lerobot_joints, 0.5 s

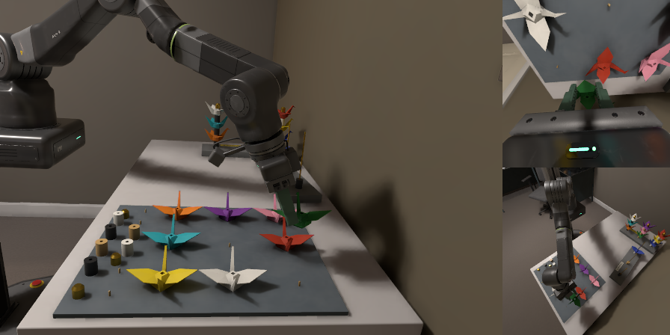R joints 32 75 32 16 54 -41, 730 -441 110, 39 1 -92, -3 100 0, 35. Torso joints 529. Base. Camera 598 -1026 381, 9 95 -31, 99 -7 7
{"j1.pos": 32.3, "j2.pos": 75.1, "j3.pos": 32.1, "j4.pos": 15.7, "j5.pos": 54.2, "j6.pos": -41.5, "grip.pos": 32, "t1.pos": 529.2, "forward.pos": 0.0, "left.pos": 0.0, "turn_left.pos": 0.0}

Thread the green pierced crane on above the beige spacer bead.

{"j1.pos": 23.4, "j2.pos": 65.0, "j3.pos": 47.9, "j4.pos": 14.1, "j5.pos": 47.0, "j6.pos": -35.2, "grip.pos": 32, "t1.pos": 529.2, "forward.pos": -0.1, "left.pos": -0.2, "turn_left.pos": 0.0}
